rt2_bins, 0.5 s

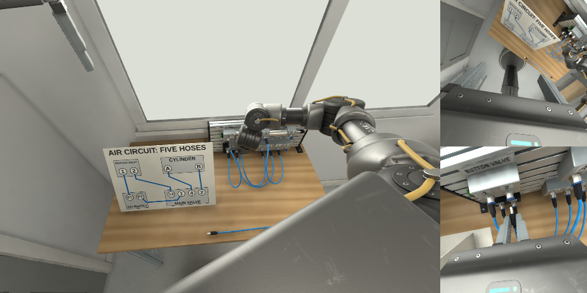R 537 -350 167, 46 -19 -87, -38 -92 0, 12. L 450 81 678, 0 0 -100, 0 -100 0, 110. Base. Head -27 51. Camera 118 -35 808, 56 -29 -78, -46 -89 0

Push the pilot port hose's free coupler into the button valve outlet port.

0 133 126 123 129 128 127 255 128 128 128 128 128 128 0 128 128 128 128 128
